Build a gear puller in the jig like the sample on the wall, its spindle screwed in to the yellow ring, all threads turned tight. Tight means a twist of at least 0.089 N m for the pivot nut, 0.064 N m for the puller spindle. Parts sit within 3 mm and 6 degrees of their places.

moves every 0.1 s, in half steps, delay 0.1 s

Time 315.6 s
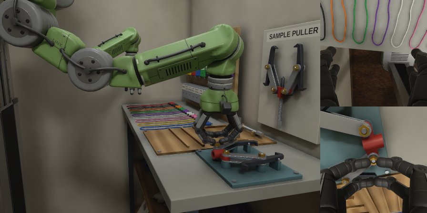C510 R538554406504599514402500522007t518489631i518512631m482507629r482494629e460507396 L467536551500600500530500405126t518574647i518426647m482426647r482574647e415497499

R513502491500624500500t500502499i500496498m500501500r500499500
R511502487500624500500m500502500r500499500
R507502485500624500500i500497499m500501501r500499501
R504502483500624500500
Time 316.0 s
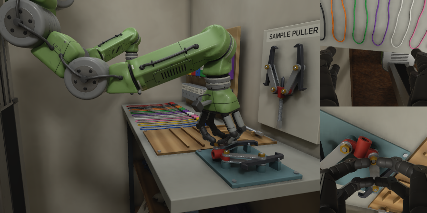C510 R541554403513599506454500589007t518489631i518512631m482508629r482493629e458511396 L467536551500600500530500405126t518574647i518426647m482426647r482574647e415497499

R500502482500624500500
R496502482500624500500
R492502483498624500500m500500499
R490502485498624500500
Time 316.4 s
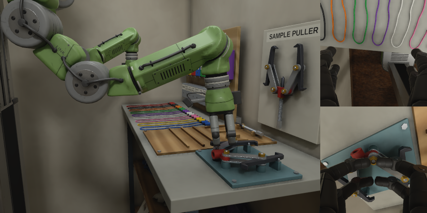C510 R541554400513599494540500592007t518489630i518512631m482509630r482492630e459512397 L467536551500600500530500405126t518574647i518426647m482426647r482574647e415497499

R487502487498624500500
R485502489500624500500
R483502492500624500500t500503499i500496498m500499500r500501499
R482502496498624500500
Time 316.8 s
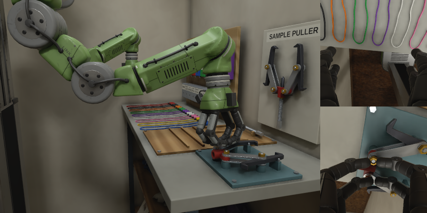C510 R538554397504599486596500528007t518489630i518512631m482509629r482492630e462512398 L467536551500600500530500405126t518574647i518426647m482426647r482574647e415497499

R482502500498624500500i500495498
R482502504498624500500
R484502506500624502500
R487502507500616502500
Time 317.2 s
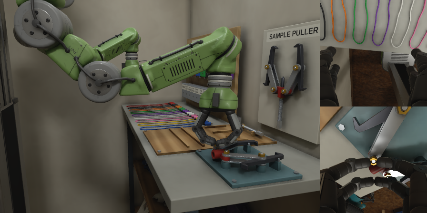C510 R535554398492599488583500444007t518489630i518512631m482508629r482493629e466512398 L467536551500600500530500405126t518574647i518426647m482426647r482574647e414497499

R490500505500576500500
hold
Ri500496498
R498502498
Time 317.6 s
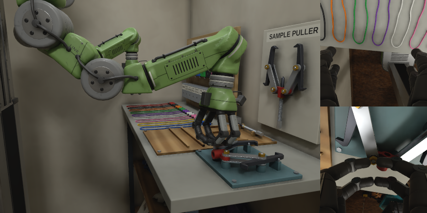C510 R533554399487599493550500414007t518489631i518512631m482508629r482493629e466510398 L467536551500600500530500405126t518574647i518426647m482426647r482574647e414497499

hold
hold
R498502498500498502500t500502499i500497499
R498502496500488502500t500501500i500499500
R501502492500446500500t500499500i500501500m500501500r500499500
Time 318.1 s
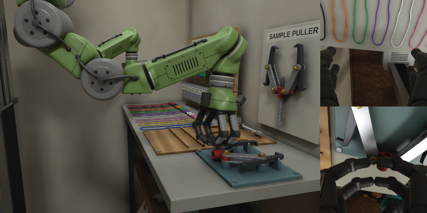C510 R533554399487599493551500414007t518489631i518512631m482508629r482493629e467510398 L467536551500600500530500405126t518574647i518426647m482426647r482574647e414497499

R507502489500402500500t500498500i500502500m500502500r500498500
R511500489500378500500t500498500i500503500m500503500r500497500
R513500493500374500500t500497500i500503500m500503500r500497500
R516498496500374500500t500497500i500503500m500503500r500497500
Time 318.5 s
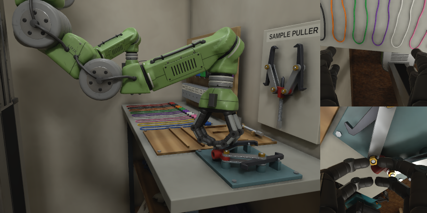C510 R535554397494599486594501465012t518486631i518514631m482510629r482490629e464511398 L467536551500600500530500405126t518574647i518426647m482426647r482574647e414497499

R516498500500374498500t500499500i500501500m500503500r500496500
R515498505500374498500m500503501r500496501
R513498507500374500500
R511498509500376500500m500502501
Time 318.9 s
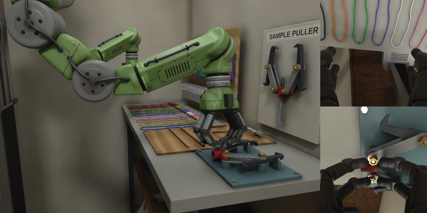C510 R539554398508599487586500552015t518485631i518516631m482514630r482486630e460512398 L467536551500600500530500405126t518574647i518426647m482426647r482574647e414497499

R509500511500374500500
R507498513500374498500
R502500516500374500500
R498498516502376500500
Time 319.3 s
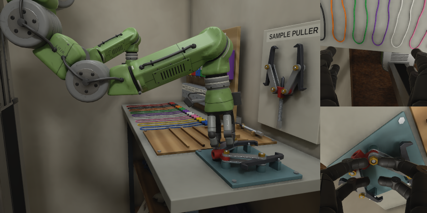C510 R541554401515599498513500599015t518485631i518516631m482515630r482485630e457511397 L467536551500600500530500405126t518574647i518426647m482426647r482574647e414497499

R494500517500374500500
R491498515500374500500
R487498513500374500500
R485500508502374500500
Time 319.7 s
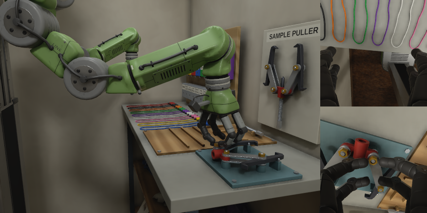C510 R540554404511599510431500572015t518485631i518516631m482515630r482485630e459508396 L467536551500600500530500405126t518574647i518426647m482426647r482574647e414497499

R482500506502374500500
R480498502500374500500
R480498500500374498500
R482498496500374500500
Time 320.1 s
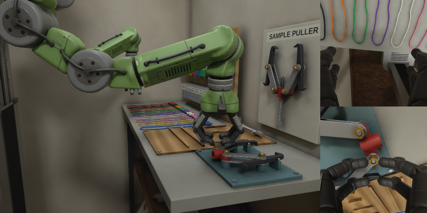C510 R537554406499599515400500491015t518485631i518516631m482515630r482485630e461504396 L467536551500600500530500405126t518574647i518426647m482426647r482574647e414497499

R483498492500374500500
R487498489500374500500
R489500487502374500500
R490498485502374500500
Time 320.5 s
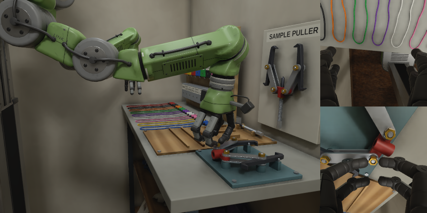C510 R533554404487599508444500417015t518485631i518516631m482515630r482485630e465497396 L467536551500600500530500405126t518574647i518426647m482426647r482574647e414497499

R494498482500374500500
R498498482500374498500
R500498484500382500500
R501500488500422500500
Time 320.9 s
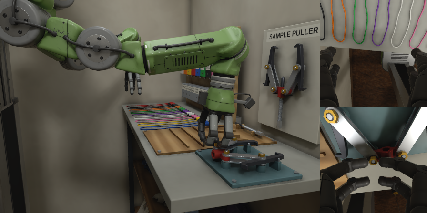C510 R533554400486599496529500404015t518485631i518516631m482515630r482485630e465492397 L467536551500600500530500405126t518574647i518426647m482426647r482574647e414497499

hold
hold
R498498500
Rt500503500i500497500m500498501r500502501
R498498500500502500500t500505500i500495500m500496501r500504501
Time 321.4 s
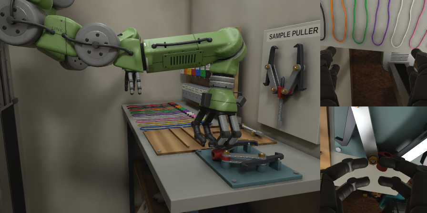C510 R533554399487599492551500414014t518485631i518516631m482515630r482485630e464491398 L467536551500600500530500405126t518574647i518426647m482426647r482574647e414497499

R498498500500506500500t500501500i500499500m500499500r500501500
R498498500500512500500t500503498i500495497m500495497r500505497
R498500502500526500500
R497500506500562500500i500495498m500496498r500504498
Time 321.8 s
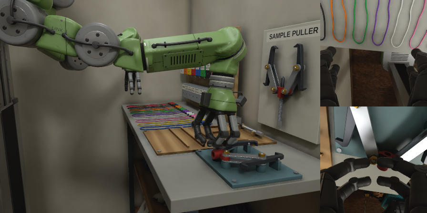C510 R533554399486599493545500411008t518488630i518513630m482511629r482490629e465492398 L467536551500600500530500405126t518574647i518426647m482426647r482574647e414497499

R495500513500600500500t500504499i500494498m500497499r500503499
R497500514500620500500t500504498i500493497m500497499r500503499
R502500516500624500500t500506498i500492496m500496499r500504499
R505500514500624500500t500506497i500491495m500496498r500504498
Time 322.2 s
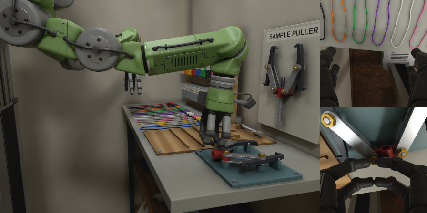C510 R533554402485599504477500403008t518488630i518512631m482507628r482493628e465496396 L467536551500600500530500405126t518574647i518426647m482426647r482574647e414497499

R507500513500624500500t500507497i500489495m500495498r500504498
R511502509500624500500t500507496i500489494r500505497
R513502507500624500500t500506497i500491495m500497499r500503499
R515502505500624500500t500505498i500493496m500499500r500501500
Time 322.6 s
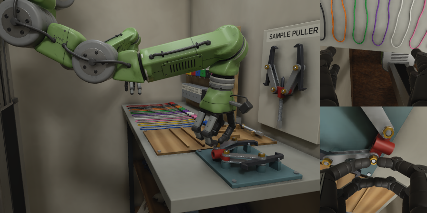C510 R535554405494599513410500456007t518489630i518512631m482506628r482494628e462503396 L467536551500600500530500405126t518574647i518426647m482426647r482574647e414497499

R514502501500624500500t500504498i500494497m500501500r500500501
R514502497500624500500t500503499i500495498r500499501
R513502493500624500500t500502499i500496498m500501501r500498501
R511502491502624500500m500501500
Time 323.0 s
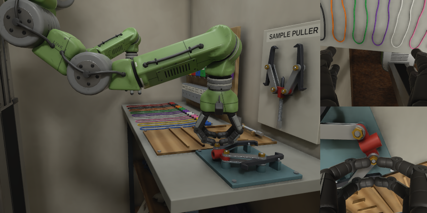C510 R539554405506599513409501541007t518489631i518512631m482508629r482493629e459509396 L467536551500600500530500405126t518574647i518426647m482426647r482574647e415497499

R511502487502624500500i500497498
R507502485500624500500m500501500
R504502483500626500500i500496498
R500500484500626500500t500503499i500494498m500499500r500502499
